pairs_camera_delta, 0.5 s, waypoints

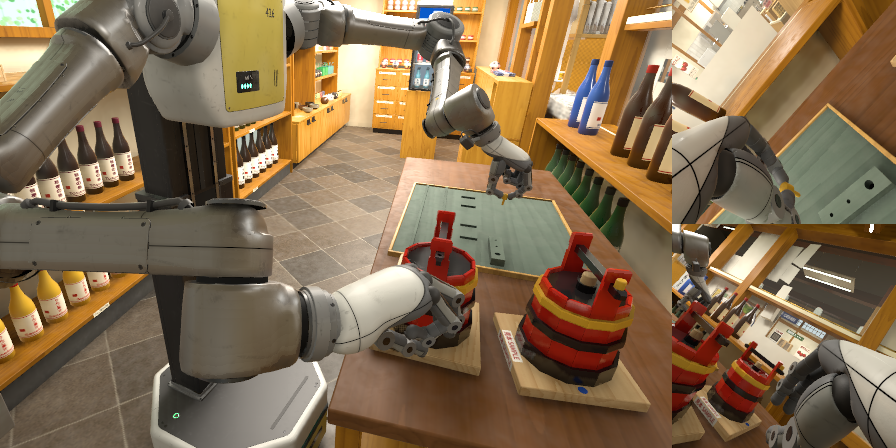R 107 125 444, 60 59 54, 72 -69 -3, 21, tips 16 32 134, 26 69 136, 7 69 136, -11 43 71. L 396 -64 916, 7 81 58, -95 -12 28, 0, tips 18 -39 122, 19 -63 124, 7 -48 69, -11 -46 61. Base. Camera 1267, 4 -90 -43

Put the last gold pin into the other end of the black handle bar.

R: position x=+0 y=+0 z=+0 thumb thumb_x=+0 thumb_y=+0 thumb_z=+0 index index_x=+0 index_y=+0 index_z=+0 ring ring_x=+0 ring_y=+0 ring_z=+0 | L: position x=-41 y=-67 z=-106 rotation rx=+0.7 ry=-0.5 rz=+0.0 thumb thumb_x=+1 thumb_y=-12 thumb_z=-4 index index_x=+2 index_y=+12 index_z=-6 middle middle_x=+0 middle_y=+0 middle_z=+0 ring ring_x=+0 ring_y=-1 ring_z=-1 | base forward=+0 left=+0 turn_left=+0.0
